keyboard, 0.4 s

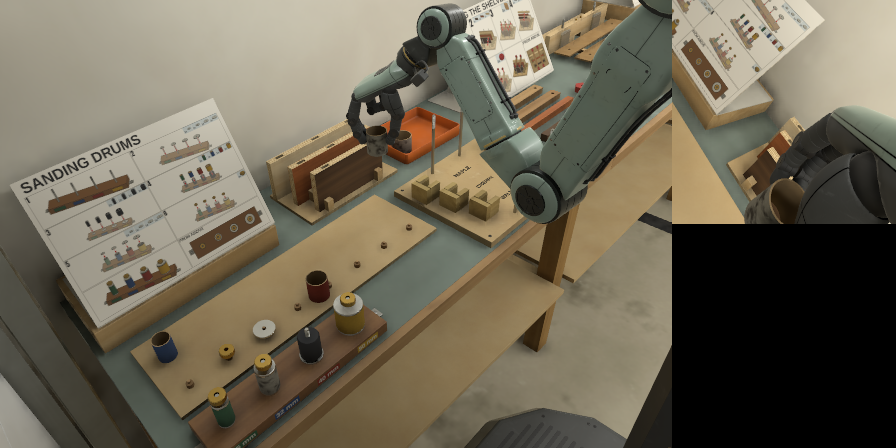R 33 577 994, -1 100 0, -92 -1 39, 37, tips 19 28 148, 31 83 150, 8 84 150, -13 52 67. Base. Camera 815, -6 63 77, 100 9 0

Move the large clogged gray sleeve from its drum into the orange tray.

> d36 w98 e14 x15
